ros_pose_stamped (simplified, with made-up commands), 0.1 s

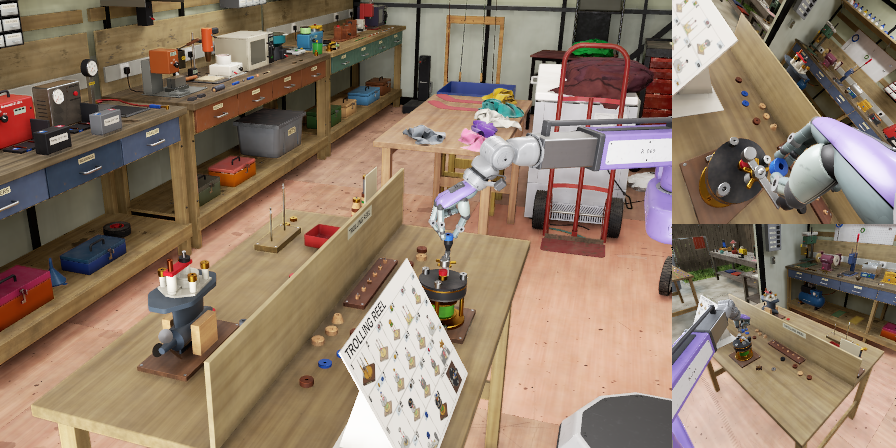R 613 464 234, 0 -1 -100, 90 45 0, 16, tips 15 33 121, 24 64 123, 6 64 122, -8 28 65, -17 31 57. Base. Camera 278 2129 907, 33 -87 -36, -93 -36 0
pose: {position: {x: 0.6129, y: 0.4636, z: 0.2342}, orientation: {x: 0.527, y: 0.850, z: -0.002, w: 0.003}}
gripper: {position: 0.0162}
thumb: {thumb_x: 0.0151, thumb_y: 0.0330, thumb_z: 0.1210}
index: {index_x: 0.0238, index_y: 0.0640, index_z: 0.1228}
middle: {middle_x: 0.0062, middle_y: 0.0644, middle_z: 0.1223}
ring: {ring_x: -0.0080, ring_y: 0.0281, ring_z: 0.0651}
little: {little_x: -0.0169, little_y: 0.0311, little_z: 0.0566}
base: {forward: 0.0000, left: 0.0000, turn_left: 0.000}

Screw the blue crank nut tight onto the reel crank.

pose: {position: {x: 0.6140, y: 0.4734, z: 0.2090}, orientation: {x: 0.514, y: 0.858, z: -0.001, w: -0.001}}
gripper: {position: 0.0013}
thumb: {thumb_x: 0.0168, thumb_y: 0.0500, thumb_z: 0.1147}
index: {index_x: 0.0224, index_y: 0.0552, index_z: 0.1202}
middle: {middle_x: 0.0056, middle_y: 0.0551, middle_z: 0.1187}
ring: {ring_x: -0.0081, ring_y: 0.0281, ring_z: 0.0638}
little: {little_x: -0.0164, little_y: 0.0310, little_z: 0.0575}
